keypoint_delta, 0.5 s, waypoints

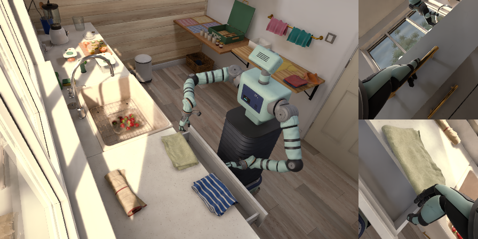R 111 1110 1144, 33 91 26, -71 42 -57, 28, tips 13 19 105, 18 59 105, 3 60 105. L 377 1304 947, -73 63 -26, 59 78 21, 0, tips 53 -81 67, 19 -66 85, 4 -55 83. Base. Camera 2063, 4 67 74, 100 -6 0

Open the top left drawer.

R500500500504498503498501498t500500500i500500500m500500500 L532498516503504504502505504t500500500i500503499m500501500 B500500500
